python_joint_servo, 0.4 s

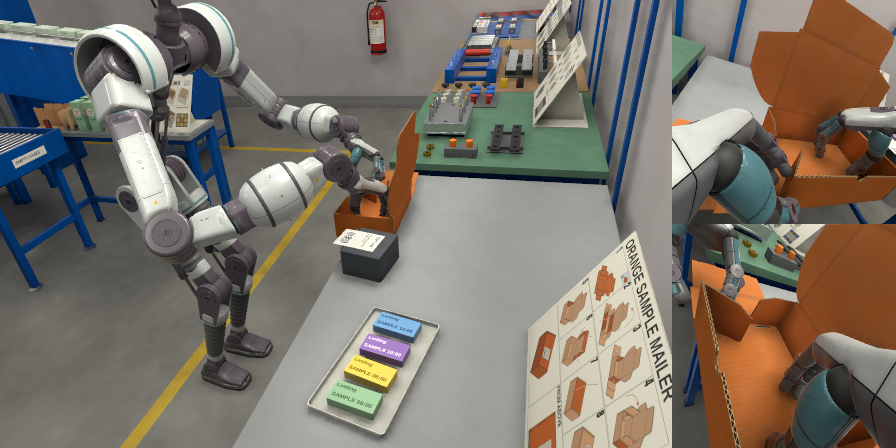R joints 54 33 -44 104 46 -67 1, 687 -56 823, 0 0 -100, 70 71 0, 55, tips 21 20 154, 30 95 154, 6 96 154. L joints 24 43 -22 115 61 -38 43, 604 120 853, 0 -80 -60, -100 0 0, 27, tips 22 -33 153, 30 -81 154, 6 -81 154. Torso joints 491. Base. Camera 1088 -1250 1565, -34 79 -51, 93 34 -10
right.servo_j([0.946, 0.569, -0.769, 1.814, 0.802, -1.170, 0.011])
right.gripper.move(0.055)
right.move_thumb(0.021, 0.020, 0.154)
right.move_index(0.030, 0.095, 0.154)
right.move_middle(0.006, 0.096, 0.154)
left.servo_j([0.422, 0.754, -0.382, 2.014, 1.058, -0.662, 0.756])
left.gripper.move(0.027)
left.move_thumb(0.022, -0.033, 0.153)
left.move_index(0.030, -0.081, 0.154)
left.move_middle(0.006, -0.081, 0.154)
torso.move(0.491)
base.move(0.000, 0.000, 0.000)

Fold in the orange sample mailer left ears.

right.servo_j([0.930, 0.570, -0.771, 1.806, 0.792, -1.143, 0.002])
right.gripper.move(0.053)
right.move_thumb(0.023, 0.022, 0.154)
right.move_index(0.030, 0.095, 0.155)
right.move_middle(0.006, 0.097, 0.155)
left.servo_j([0.417, 0.682, -0.409, 1.992, 1.093, -0.601, 0.740])
left.gripper.move(0.018)
left.move_thumb(0.022, -0.040, 0.153)
left.move_index(0.030, -0.082, 0.154)
left.move_middle(0.006, -0.074, 0.154)
